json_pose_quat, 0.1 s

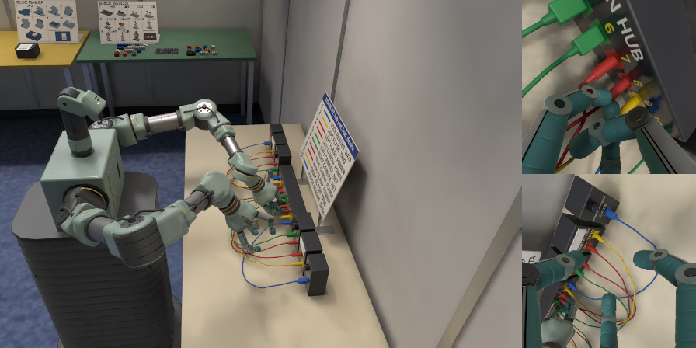R 549 -257 223, 57 -1 -82, -82 1 -57, 59, tips 0 -37 146, 32 19 146, -32 18 147. L 667 43 49, 57 0 -82, 82 0 57, 12, tips 0 -28 101, 8 -1 143, -7 -1 143. Base. Camera 397 -1129 1127, 13 79 -60, 99 -13 4
{"right": {"position": [0.549, -0.257, 0.223], "rotation": [0.210, -0.669, 0.680, -0.213], "gripper": 0.059, "thumb": [0.000, -0.037, 0.146], "index": [0.032, 0.019, 0.146], "middle": [-0.032, 0.018, 0.147]}, "left": {"position": [0.667, 0.043, 0.049], "rotation": [0.212, 0.675, 0.674, 0.211], "gripper": 0.012, "thumb": [0.000, -0.028, 0.101], "index": [0.008, -0.001, 0.143], "middle": [-0.007, -0.001, 0.143]}, "base": [0.000, 0.000, 0.000]}

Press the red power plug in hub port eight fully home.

{"left": {"position": [0.677, 0.044, 0.053], "rotation": [0.215, 0.674, 0.674, 0.213], "gripper": 0.018, "index": [-0.010, 0.004, 0.132], "middle": [0.010, 0.005, 0.132]}}
